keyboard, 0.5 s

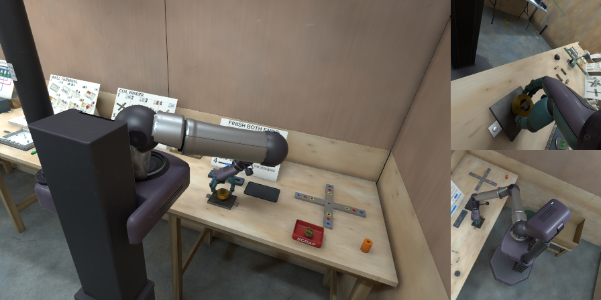R 38 736 910, 0 100 0, -100 0 -7, 49, tips 15 14 124, 24 79 125, 6 79 126, -10 40 66, -21 39 59. Base. Camera 786, 3 50 87, 100 -7 0

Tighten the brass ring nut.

> a1 e3 x18 thumb 2 22 -7 index 0 -13 -3 middle 0 -12 -4 ring 0 0 -5 little 1 1 -3
